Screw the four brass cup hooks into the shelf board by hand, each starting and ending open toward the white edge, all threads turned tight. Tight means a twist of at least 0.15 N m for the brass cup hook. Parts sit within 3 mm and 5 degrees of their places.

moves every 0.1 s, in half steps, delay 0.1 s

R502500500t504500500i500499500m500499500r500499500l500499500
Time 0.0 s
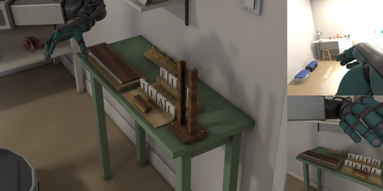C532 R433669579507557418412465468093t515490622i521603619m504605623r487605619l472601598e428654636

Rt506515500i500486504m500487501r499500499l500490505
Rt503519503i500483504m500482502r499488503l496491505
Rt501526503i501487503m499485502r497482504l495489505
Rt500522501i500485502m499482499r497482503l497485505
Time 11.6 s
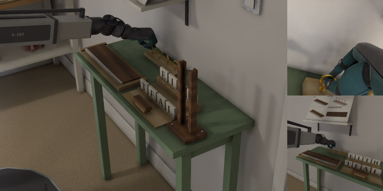C532 R501735718542590512590457502000t520541622i521553621m506531591r492526580l483528572e435696694

R502482498
R502484500
R502490500
hold
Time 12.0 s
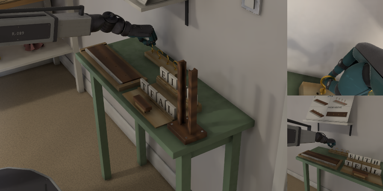C532 R501732718542590512590458502000t520541622i521553621m506531591r492526580l483528572e435693694

hold
hold
hold
hold
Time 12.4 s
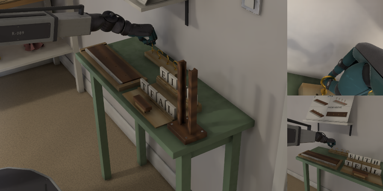C532 R501732718542590512590457502000t520541622i521553621m506531591r492526580l483528572e435693694

hold
hold
hold
hold
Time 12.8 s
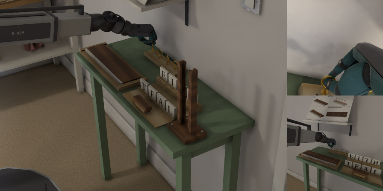C532 R501732718542590512590457502000t520541622i521553621m506531591r492526580l483528572e435693694

R498498502
R495496507
R495496511
R495498511
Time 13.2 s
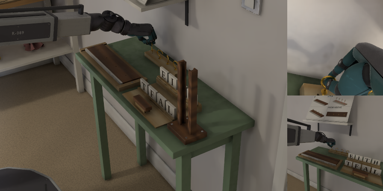C532 R500731719542590512590457502000t520541622i521553621m506531591r492526580l483528572e434693695

hold
hold
hold
hold
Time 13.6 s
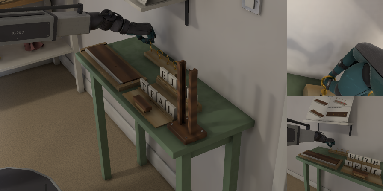C532 R499731721542590512590457502000t520541622i521553621m506531591r492526580l483528572e434693696

hold
hold
hold
hold
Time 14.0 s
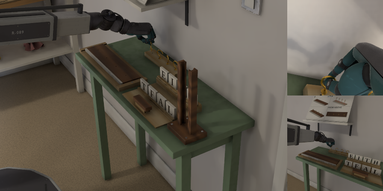C532 R499731721542590512590457502000t520541622i521553621m506531591r492526580l483528572e434693696

hold
hold
hold
R502502500
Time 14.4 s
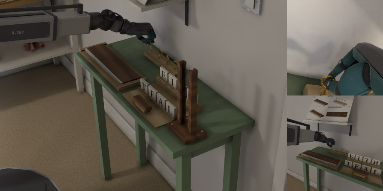C532 R499731721542590512590457502000t520541622i521553621m506531591r492526580l483528572e434693696

R504504500
R506506499
R508506499
R508506497
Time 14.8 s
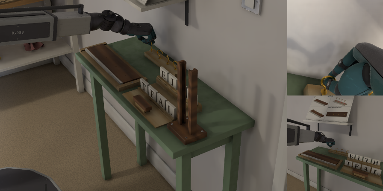C532 R500732721542590512590457502000t520541622i521553621m506531591r492526580l483528572e435694696

R508506497
R508506497
R506506497
R504506498
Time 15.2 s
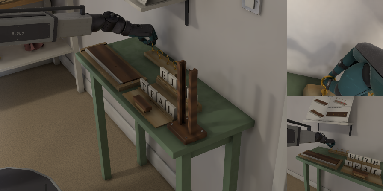C532 R501734720542590512591458502000t520541622i521553621m506531591r492526580l483528572e436695696

R502504498
hold
hold
R500500496
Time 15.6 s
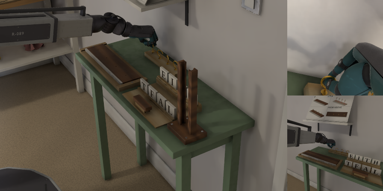C532 R501734720542590512590457502000t520541622i521553621m506531591r492526580l483528572e436695696

R501502494
R501502490
R501502490
R501504490
